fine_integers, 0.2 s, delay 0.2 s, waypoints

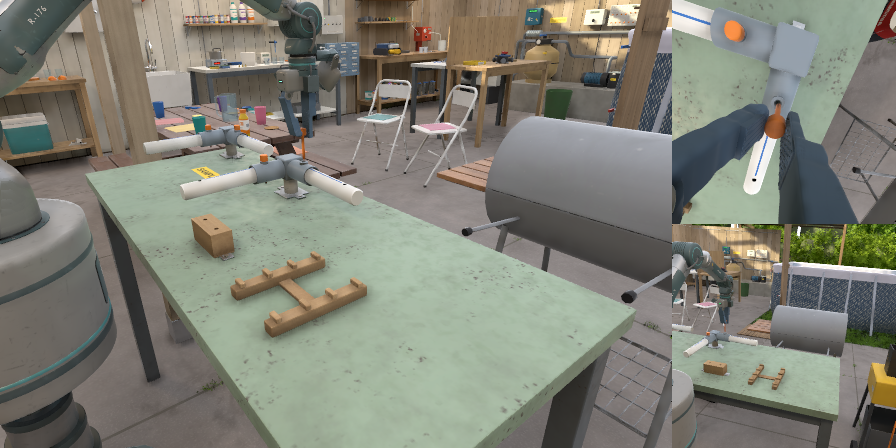R 681 -35 177, 0 0 -100, 100 -9 0, 17. Base. Camera 35 -884 405, 60 69 -41, 75 -66 -3
68084,-3455,17709,-23160,-21176,-7,1745,0,0,0

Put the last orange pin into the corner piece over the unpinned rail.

68084,-3455,15209,-23131,-21140,-56,0,50,20,3
